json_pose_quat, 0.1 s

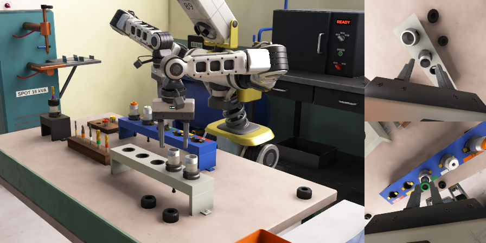R 315 -1 191, 0 0 -100, -30 -95 0, 23. L 519 321 163, 0 0 -100, 74 -67 0, 53. Base. Camera 1236 1234 561, -61 -74 -28, -77 63 0
{"right": {"position": [0.315, -0.001, 0.191], "rotation": [0.001, -0.988, 0.152, -0.001], "gripper": 0.023}, "left": {"position": [0.519, 0.321, 0.163], "rotation": [0.000, 0.914, 0.406, 0.002], "gripper": 0.053}, "base": [0.000, 0.000, 0.000]}

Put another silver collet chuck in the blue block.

{"right": {"position": [0.316, -0.001, 0.174], "gripper": 0.000}, "left": {"position": [0.519, 0.321, 0.144], "rotation": [0.000, 0.915, 0.405, 0.003]}}
